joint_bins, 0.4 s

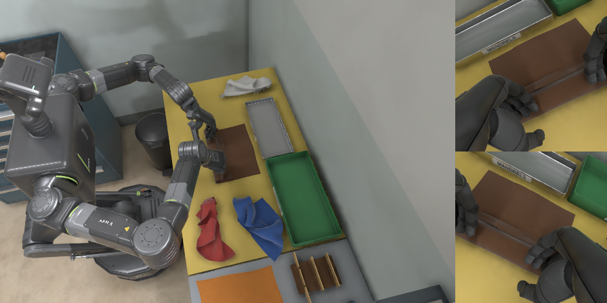R joints 105 36 -104 106 -102 61 -98, 489 -64 58, -30 26 -92, 95 0 -31, 26, tips 15 26 124, 21 67 125, 4 67 125, -13 68 122, -28 70 109. L joints 74 32 -65 106 61 -88 73, 488 55 58, -30 -26 -92, -95 0 31, 26, tips 15 -26 124, 21 -67 125, 4 -67 126, -13 -68 122, -28 -69 110. Torso joints 213. Base. Camera 488 -621 1037, 7 51 -86, 97 -23 -6

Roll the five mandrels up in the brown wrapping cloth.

127 128 128 128 127 127 129 68 128 128 128 128 128 128 128 128 128 128 128 128 128 128 128 127 128 127 128 127 129 128 68 128 128 128 128 128 128 128 128 128 128 128 128 128 128 128 128 128 128 128
